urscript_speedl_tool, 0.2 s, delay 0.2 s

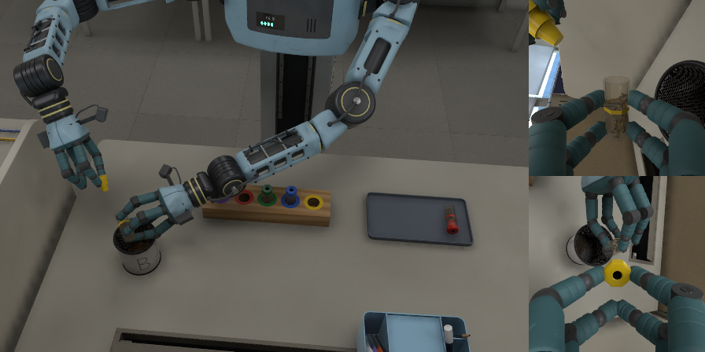R -344 822 702, 36 78 -51, 3 -56 -83, 18, tips 19 -17 130, 19 17 131, -19 5 125, -19 -5 126. L -271 897 645, -88 22 -41, 13 96 24, 17, tips 19 16 130, 19 -17 131, -19 -17 131, -19 16 130. Base. Camera 1052, 0 75 66, 100 0 0

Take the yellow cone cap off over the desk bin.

speedl(in_tool([-0.012, -0.031, -0.025, -0.01, -0.20, 0.56]), a=5) # right
rq_move(248) # right
set_thumb([0.000, 0.000, 0.000]) # right
set_index([0.000, 0.000, 0.000]) # right
set_middle([0.000, 0.000, 0.000]) # right
set_ring([0.000, 0.000, 0.000]) # right
speedl(in_tool([0.001, -0.003, 0.000, 0.01, 0.00, 2.09]), a=5) # left
rq_move(250) # left
set_thumb([0.000, 0.000, 0.000]) # left
set_index([0.000, 0.000, 0.000]) # left
set_middle([0.000, 0.000, 0.000]) # left
set_ring([0.000, 0.000, 0.000]) # left
set_base([0.000, 0.000, 0.00])
